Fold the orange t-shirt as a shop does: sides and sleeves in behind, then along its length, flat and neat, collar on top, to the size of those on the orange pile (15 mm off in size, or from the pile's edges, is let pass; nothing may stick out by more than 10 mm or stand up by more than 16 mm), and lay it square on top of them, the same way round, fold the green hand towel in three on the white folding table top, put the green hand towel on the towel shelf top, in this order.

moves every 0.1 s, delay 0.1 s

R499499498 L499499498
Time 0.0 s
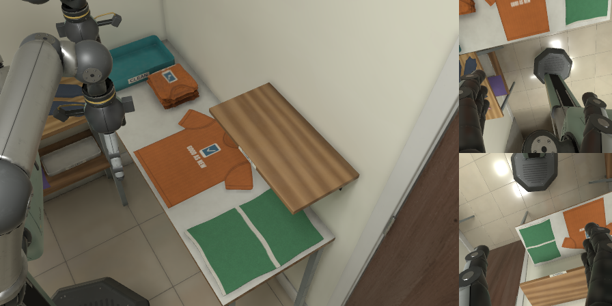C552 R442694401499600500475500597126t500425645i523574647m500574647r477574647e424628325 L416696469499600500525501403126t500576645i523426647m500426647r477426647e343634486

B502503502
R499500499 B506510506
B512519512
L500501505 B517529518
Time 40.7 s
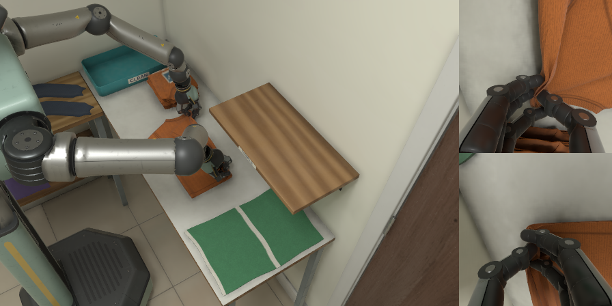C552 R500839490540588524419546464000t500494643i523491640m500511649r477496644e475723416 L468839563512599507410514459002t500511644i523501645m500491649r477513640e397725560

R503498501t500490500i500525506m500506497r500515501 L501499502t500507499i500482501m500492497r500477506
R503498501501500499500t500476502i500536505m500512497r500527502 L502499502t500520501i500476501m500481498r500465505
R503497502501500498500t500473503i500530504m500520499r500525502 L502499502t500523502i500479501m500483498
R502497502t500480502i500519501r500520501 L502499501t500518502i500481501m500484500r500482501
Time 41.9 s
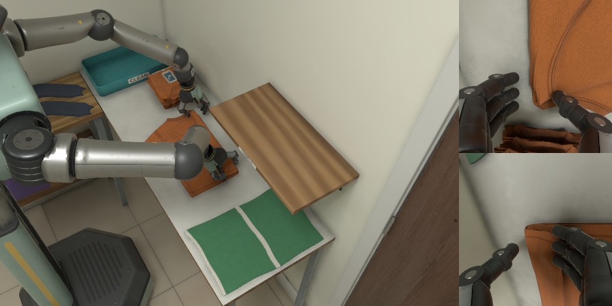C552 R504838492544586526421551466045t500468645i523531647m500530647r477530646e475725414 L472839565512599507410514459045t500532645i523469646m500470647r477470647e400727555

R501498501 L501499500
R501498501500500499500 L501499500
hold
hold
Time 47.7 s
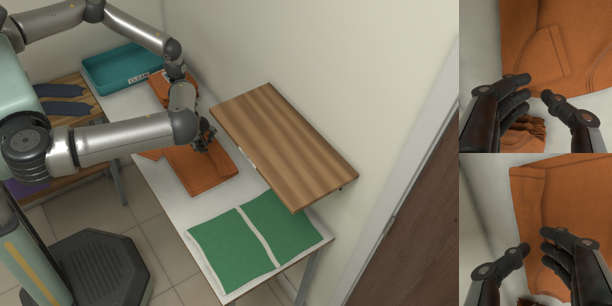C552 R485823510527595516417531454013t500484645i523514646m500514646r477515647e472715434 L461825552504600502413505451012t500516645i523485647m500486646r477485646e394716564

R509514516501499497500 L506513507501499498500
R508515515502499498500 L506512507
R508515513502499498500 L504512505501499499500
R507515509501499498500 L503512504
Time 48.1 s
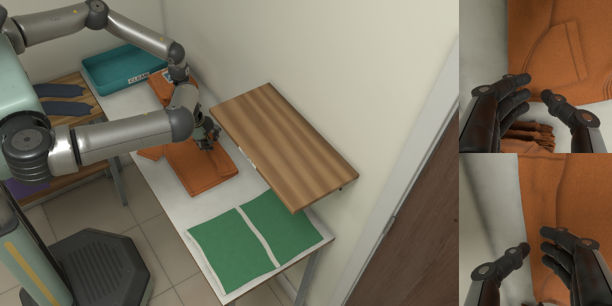C552 R489830517530594518419535453013t500484645i523515646m500514646r477514647e469720440 L465831555506600503414507450012t500516645i523485647m500486646r477485646e396721562

R505514506501499498500 L502512502501499499500
R504513503501499498500 L502511501
R502512502 L501510501
R501510501 L500510500
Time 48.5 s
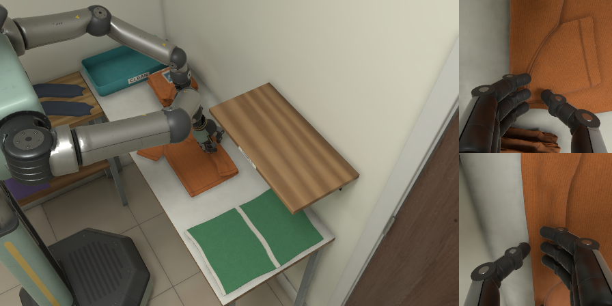C552 R492837520532593519420537452013t500484645i523515646m500514646r477514647e466725444 L466837557507600504414508449012t500516645i523485647m500486646r477485646e397725559

R501509500 L499509500
R501506500 L499506500
R500503500 L499503500
hold
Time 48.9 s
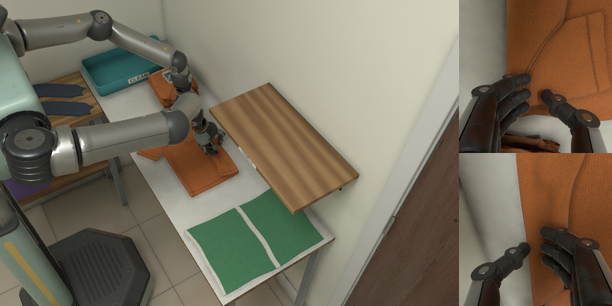C552 R492840521532593520420538452013t500484645i523515646m500514646r477514647e465728445 L467841557507600504414508449012t500516645i523485647m500486646r477485646e398728557

hold
hold
R501499500 L500499500
R502499501500500499500 L502499501500500499500
R503499502501500498500 L503499502
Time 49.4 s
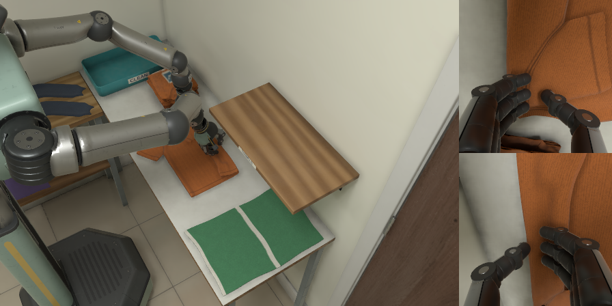C552 R493840521532593520421538452013t500484645i523515646m500514646r477514647e465728445 L467841557507600504414508449012t500516645i523485647m500486646r477485646e398729556

R504499502 L504499502
R505499502501500498500 L504499502501500500500
R504499503502500498500 L504498502
R505499503502500498500 L504498503501500499500
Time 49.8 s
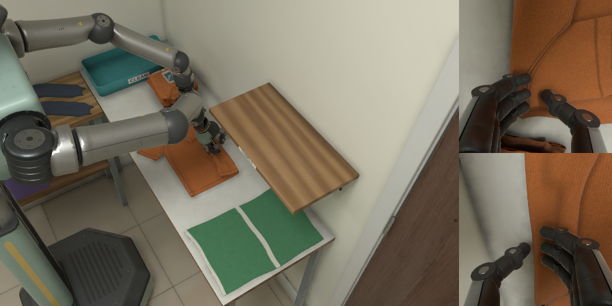C552 R495841522534592521422540453013t500484645i523515646m500514646r477514647e464729446 L469841558508600505414509449012t500516645i523485647m500486646r477485646e399729554

R505498503501500498500 L504499503
R504498503501500498500 L504499503
R504499503501500498500 L504498502
R504499502501500498500 L503499502
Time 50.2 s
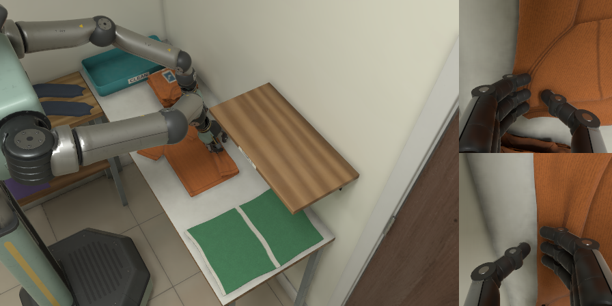C552 R497840524537590523423544454013t500484645i523515646m500514646r477514647e464729447 L472841560509599505415510449012t500516645i523485647m500486646r477485646e401730552

R503499502 L502499501
R501499501501500499500
hold
hold
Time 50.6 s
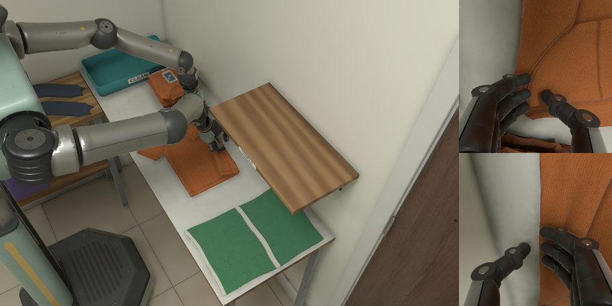C552 R499841525539589524424546454013t500484645i523515646m500514646r477514647e463730447 L473841560508600505414510449012t500516645i523485647m500486646r477485646e402731550

hold
L498500500
R499500499
R499502499 L498501499499500501500
R499502499 L499501499499500502500
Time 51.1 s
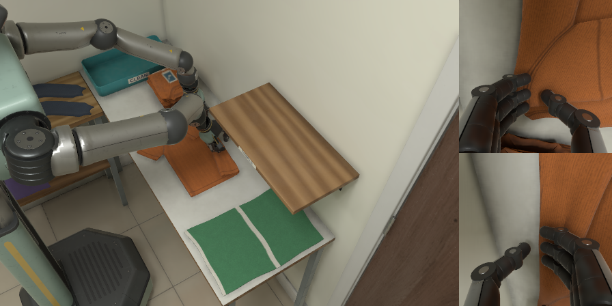C552 R499841525539589524424546454013t500484645i523515646m500514646r477514647e463730447 L473841561508600505415510449012t500516645i523485647m500486646r477485646e402731549

R499502499 L499502499
L498501499499500501500
Rm500501501
L498501499500500500500
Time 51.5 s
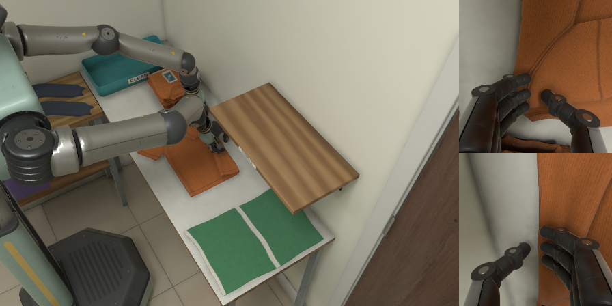C552 R499842525539589524424546454013t500484645i523514646m500514646r477514647e463731447 L473842561506600503414507449012t500516645i523485647m500486646r477485646e404733545

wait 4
Rm500501500
hold
hold
R498495499t500497500i500503500m500504500r500504499 L497496498t500504500i500496499m500496500r500496500
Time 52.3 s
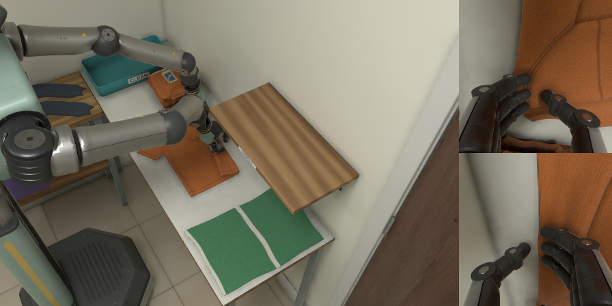C552 R498842525539589524424546454013t500484645i523514646m500515647r477514647e463731447 L474842561506600503414507449012t500516645i523485647m500486646r477485646e404734544

R497490497t500493500i500507500m500509500r500509499 L497491498t500509500i500492499m500492500r500493500
R496485496t500490500i500510500m500512500r500511500e504488499 L497486499501500499500t500513500i500489500m500489500r500490500
R494481495t500489500i500511500m500511500r500511500 L497481499t500512500i500489500m500488500r500489500
R492480493499500501500t500489500i500510500m500509500r500509500 L496479498t500509500i500491501m500490500r500490500e496483512
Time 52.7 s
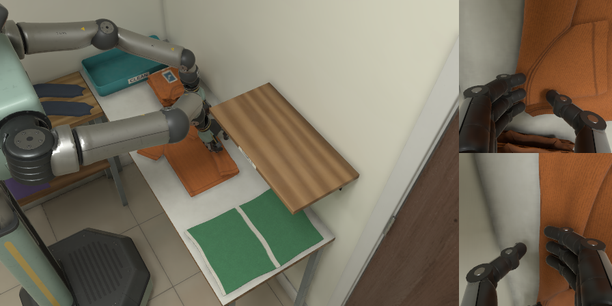C552 R498838524539589524424546454026t500479645i523520646m500522647r477521646e464728446 L473839560506600504414508449026t500523645i523479646m500479646r477479646e403730548

R490480491498500503500m500505500r500506500 L496480497e496484510
R490480489497500505500 L495480496e498487508
R489481488496500506500t500498500 L495480495e498488506
R487481486496500507500 L494480493499500501500
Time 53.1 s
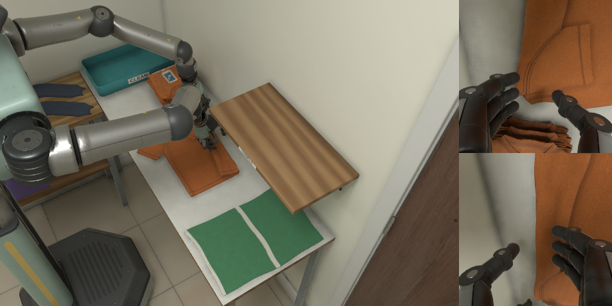C552 R493829520534592521422540453044t500468645i523530647m500530647r477530646e468721442 L472829560507600505414508449044t500532645i523470647m500470646r477470646e401723555

R485481484496500507500 L492481492
R485481483495500507500 L492481490499500501500
R484483481495500507500 L491482489499500501500
R483484479496500507500 L490484487499500501500
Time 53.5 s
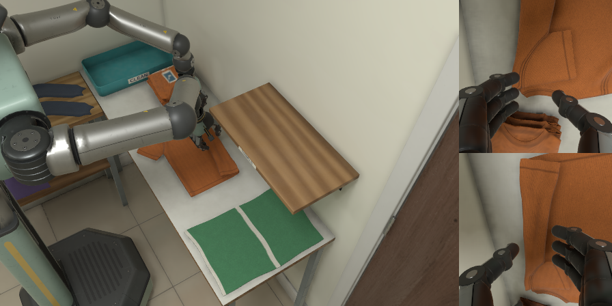C552 R487821513525596515418529450045t500468645i523530647m500530647r477530646e470715438 L469821556506600503414507449045t500532645i523470647m500470646r477470646e398717559

R483487477496500507500 L489487486499500501500
R483488479496500507500 L489488486
R483491479496500506500 L489490486499499501500
R484493480496500505500 L490493487
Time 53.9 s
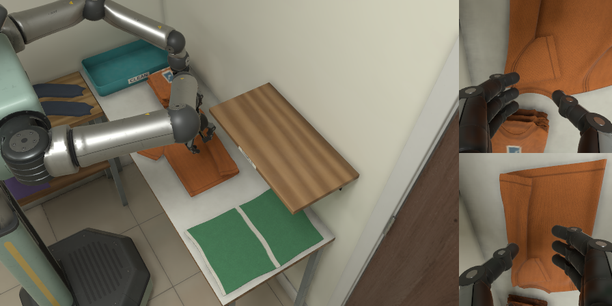C552 R479816504515598510416518449045t500468645i523530647m500530647r477530646e473710432 L465816551505600503414506449045t500532645i523470647m500470646r477469646e395713563

R486494482497500505500 L491494488500500501500e502494499
R488496485497500504500 L492495490500500501500e502496499
R491498488498500503500 L494496491e502498499
R494499493 L495499496e501500499
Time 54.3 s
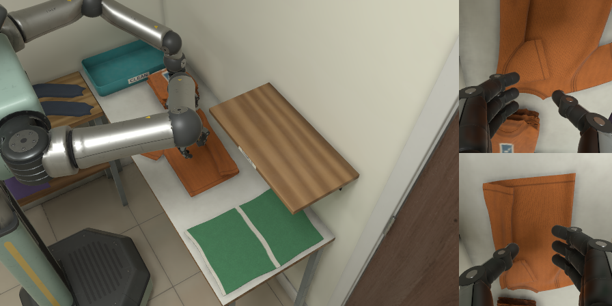C552 R474814497508600505415510448045t500468645i523530647m500530647r477530646e474709427 L461814546503600502414504448045t500532645i523470647m500470646r477469646e395711564

Le502502499
hold
L499499499
hold
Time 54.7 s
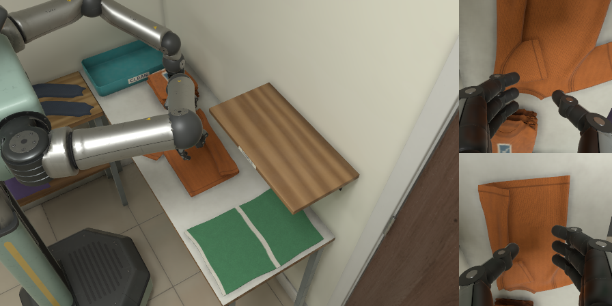C552 R473814496508600505415509449045t500468645i523530647m500530647r477530646e474709426 L461814545503600502414504448045t500532645i523470647m500470646r477469646e394711565

hold
R499500499 L499500499
R499500499 L499500499
hold
L499499499
R499499499
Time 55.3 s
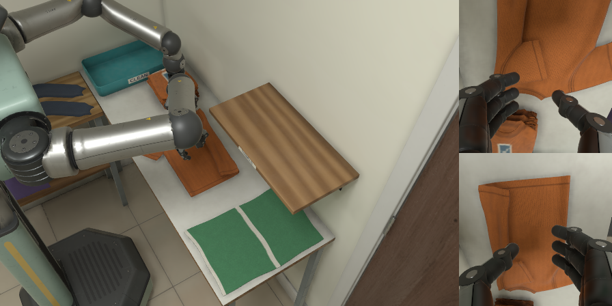C552 R473814496508600505415509449045t500468645i523530647m500530647r477530646e474709426 L461814545503600502414504448045t500532645i523470647m500470646r477469646e394711565

hold
R499499498t500504500i500497500m500496500r500497500 L497499498t500496500i500504500m500503500r500503500
R499499496t500505500i500495500m500495500r500495500 L493499495t500497499i500502499m500501500r500501500
R499500493499500501500t500505500i500495500m500495500 L488500492t500489497i500506498m500505499r500506499
R498500491t500503499i500499500m500498500r500499500 L485500489t500498500i500501500m500502500r500502500
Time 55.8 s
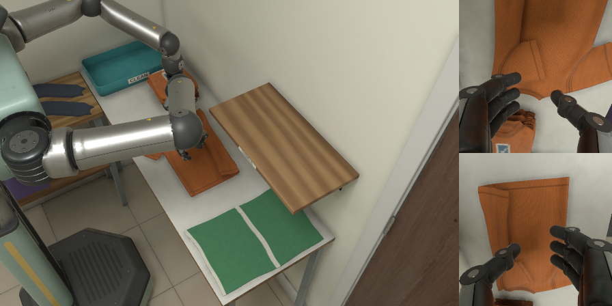C552 R473814495507600505415509448038t500471645i523527647m500527647r477527646e475709425 L459814544503600502414504448041t500529645i523473646m500471646r477471646e394711565

R498501490t500510497i500496499m500495499r500496499 L483501488t500496500i500502500m500502500r500502500
R498502489500500501500t500501500i500499500m500499500r500501500 L482503486t500503502i500499501
R498504488499500501500t500505499i500497500m500497499r500497500 L480504485t500502501
R499505488499500501500t500497501i500500501m500501500r500500501 L479505485e496502504
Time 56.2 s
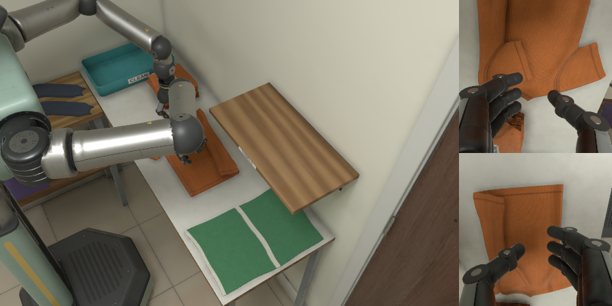C552 R472815490506600504415507448030t500476644i523524646m500524646r477525646e475709422 L452815538504600502414504448036t500527645i523474646m500473646r477474646e391712568

R499506488499500501500t500498501 L479506485
R498508488499500501500 L479508485
R498510488499500502500 L479510485
R499510488 L481510485
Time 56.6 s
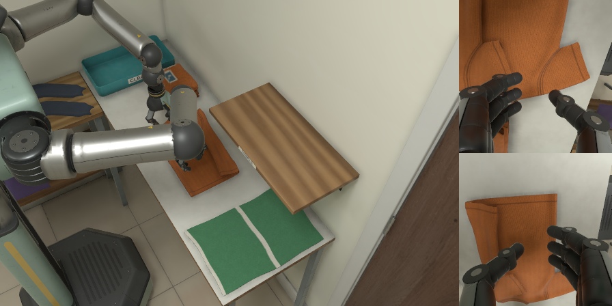C552 R472818485504600502415505448032t500475645i523524647m500524646r477525647e476711419 L443818532504600502414504448037t500528645i523473647m500473646r477474646e388713571

R499511488499500501500 L481512486
R499513489499500501500 L482513487500500501500
R499513490499500501500e500505498 L483514488e501508498
R499513491500500502500 L485514489
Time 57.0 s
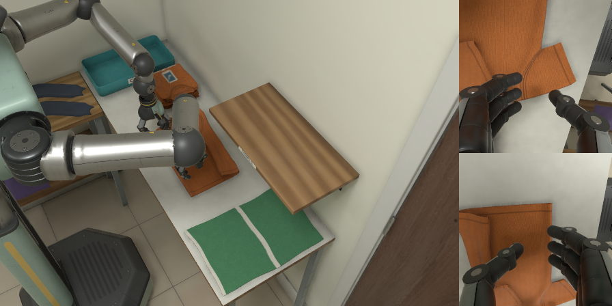C552 R472824480502600501414502448032t500475645i523524647m500524646r477525647e476714416 L435824526503600502414503448037t500528645i523473647m500473646r477474646e387717571

R499513492 L487513490
R499515492499500501500 L487514491
R500515494 L489515493
R499516495 L491516494
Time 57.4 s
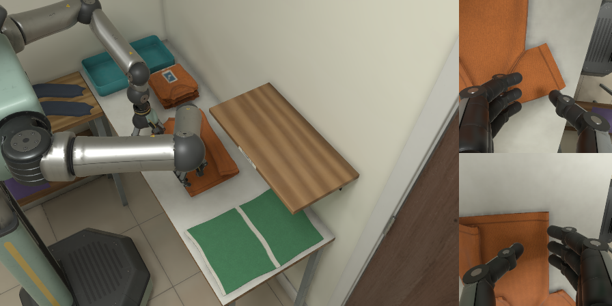C552 R472830477500600500414500448032t500475645i523524647m500524646r477525647e476717415 L429830522503600502414503448037t500528645i523473647m500473646r477474646e387721571

R499516495 L493516495
R499516496 L494516496
R499514497 L495514496
R499511498 L496511497
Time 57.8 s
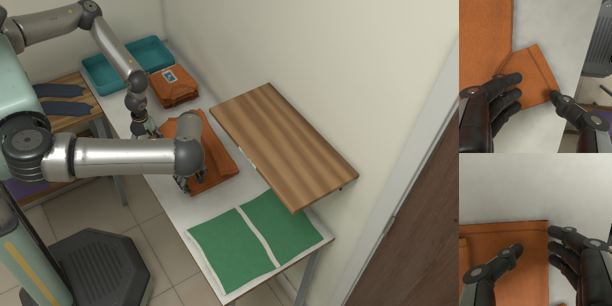C552 R472837475500600500414500448032t500475645i523524647m500524646r477525647e476721415 L427837521503600502414503448037t500528645i523473647m500473646r477474646e387727570

R499507498 L497507499
R499503499 L498503500
hold
hold
